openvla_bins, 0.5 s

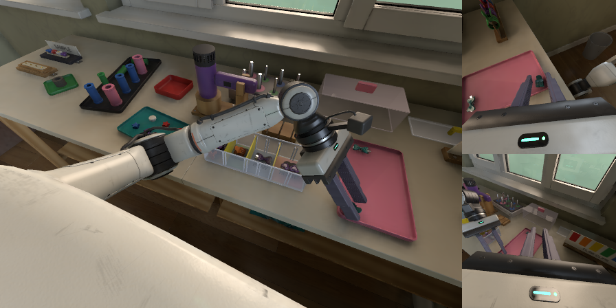R 417 -7 255, -7 -44 89, 100 -6 5, 18. L 261 108 414, 56 79 26, -63 61 -48, 37. Base. Head 25 52. Camera 424, 0 -62 -78

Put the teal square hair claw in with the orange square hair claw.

128 128 128 128 128 128 36 128 128 128 128 128 128 27 128 128 128 128 128
